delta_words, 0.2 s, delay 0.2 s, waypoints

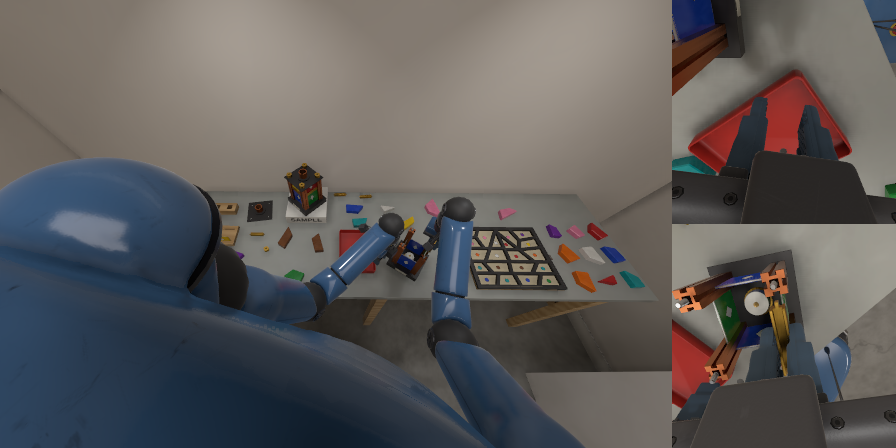R 340 692 381, 8 99 10, 81 -1 -59, 11. L 164 777 368, 0 100 0, -73 0 -69, 29. Base. Camera 891, 0 83 56, 100 0 0

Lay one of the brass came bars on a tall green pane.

R right 1 down 8 away 1 tipnear 3 tipleft 2 close 11 L right 0 B500500500
